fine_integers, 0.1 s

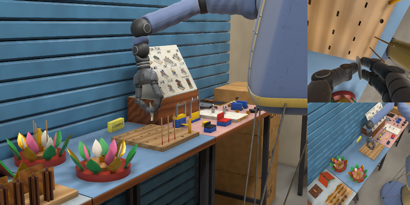R 567 -345 145, -19 22 -96, -96 14 23, 1, tips 0 -12 176, 15 12 178, -15 12 177. Base. Camera 274 1370 503, 16 -97 -19, -99 -16 -1
56734,-34520,14466,20001,-23682,-4616,111,0,-1157,17579,1517,1188,17788,-1517,1221,17720,0,0,0

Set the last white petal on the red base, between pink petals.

58585,-28917,17421,22035,-21659,-4448,0,0,-2,16985,1517,186,17354,-1517,389,17332,0,0,-3
